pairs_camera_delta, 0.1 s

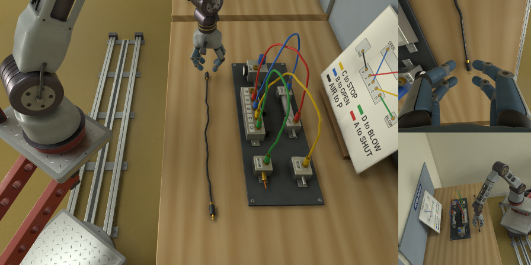R 33 -241 1141, 5 58 81, -98 -11 14, 30, tips 19 -23 147, 18 23 146, -18 23 147, -18 -23 147. Base. Camera 828, 0 -62 -78

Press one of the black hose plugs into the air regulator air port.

position x=-3 y=+12 z=+19 rotation rx=-3.0 ry=-6.6 rz=-4.3 grip=+1 thumb thumb_x=+0 thumb_y=+0 thumb_z=+0 index index_x=+0 index_y=+0 index_z=+0 middle middle_x=+0 middle_y=+1 middle_z=+0 ring ring_x=+0 ring_y=+0 ring_z=+0 | base forward=+0 left=+0 turn_left=+0.0
